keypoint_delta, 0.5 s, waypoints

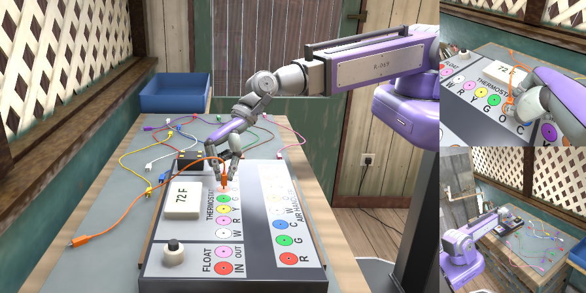R 13 381 712, 10 86 -49, -99 3 -16, 0, tips 14 39 123, 16 63 122, 6 33 74, -8 29 69, -17 31 61. Base. Camera 467, 0 40 92, 100 0 0

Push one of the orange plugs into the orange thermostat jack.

R505488468489526562489526562t500512496i501491498m501500498r500500496l501500498 B500500500
